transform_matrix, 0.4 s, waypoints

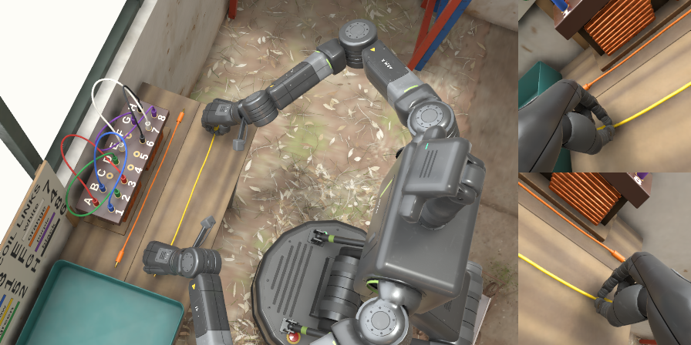R 517 -197 17, 1 0 -100, 100 -1 1, 0, tips 16 40 123, 17 54 124, 7 44 71, -10 40 63, -21 39 57. L 519 180 17, 0 0 -100, -100 0 0, 0, tips 16 -40 123, 17 -54 124, 6 -44 70, -10 -40 63, -21 -39 57. Base. Camera 341 439 1509, 1 -35 -94, -94 -32 10
right matrix: 0.009 1.000 0.006 0.517 1.000 -0.009 0.002 -0.197 0.002 0.006 -1.000 0.017; gripper: 0.000; thumb: 0.016 0.040 0.123; index: 0.017 0.054 0.124; middle: 0.007 0.044 0.071; ring: -0.010 0.040 0.063; little: -0.021 0.039 0.057
left matrix: -0.001 -1.000 0.001 0.519 -1.000 0.001 -0.002 0.180 0.002 -0.001 -1.000 0.017; gripper: 0.000; thumb: 0.016 -0.040 0.123; index: 0.017 -0.054 0.124; middle: 0.006 -0.044 0.070; ring: -0.010 -0.040 0.063; little: -0.021 -0.039 0.057
base: 0.000 0.000 0.000

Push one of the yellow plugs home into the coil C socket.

right matrix: 0.008 1.000 0.000 0.496 1.000 -0.008 0.002 -0.197 0.002 0.000 -1.000 0.030; thumb: 0.015 0.037 0.123; index: 0.016 0.056 0.124; middle: 0.007 0.044 0.072; ring: -0.010 0.040 0.064; little: -0.021 0.039 0.058
left matrix: -0.001 -1.000 -0.004 0.498 -1.000 0.001 -0.001 0.181 0.001 0.004 -1.000 0.031; gripper: 0.003; thumb: 0.015 -0.033 0.124; index: 0.016 -0.060 0.125; middle: 0.007 -0.044 0.072; ring: -0.010 -0.040 0.064; little: -0.020 -0.039 0.057
